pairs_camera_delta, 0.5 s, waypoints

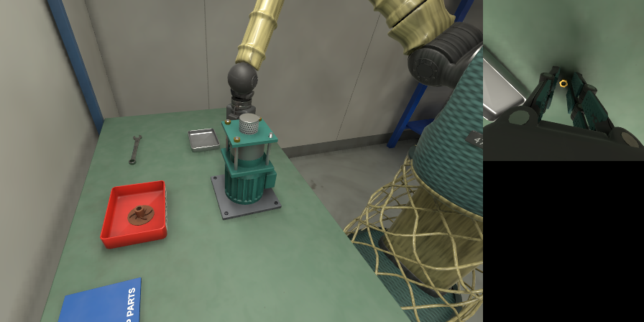R -8 -57 817, -5 79 61, 83 37 -41, 24. Camera 1234, 5 -79 -61

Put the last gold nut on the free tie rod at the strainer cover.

position x=+0 y=+2 z=+1 rotation rx=-0.1 ry=+0.1 rz=+0.1 grip=-24
